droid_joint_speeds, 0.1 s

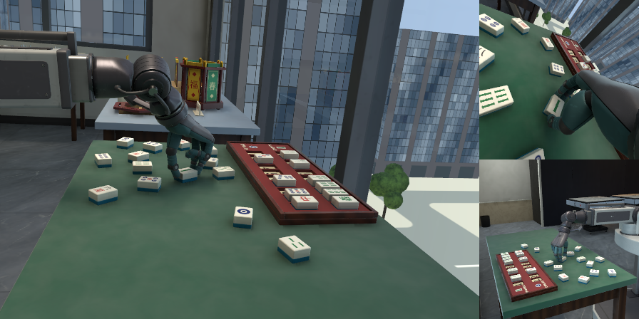R joints -13 93 13 23 -63 -39, 592 205 25, -1 1 -100, 68 73 0, 37, tips 15 20 121, 23 72 123, 6 72 122, -8 30 74, -17 31 65. Torso joints 499. Base. Camera 669 -642 306, 4 96 -28, 100 -2 9

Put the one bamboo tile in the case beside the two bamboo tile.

[-0.04, 0.18, 0.031, -0.08, -0.14, 0.16, 0.76, -0.005, -0.015, 0.001, 0.000, 0.000, 0.000, 0.001, 0.009, 0.003, 0.001, -0.006, -0.020, 0.003, -0.003, -0.014, 0.000, 0.000, 0.000, 0.00]
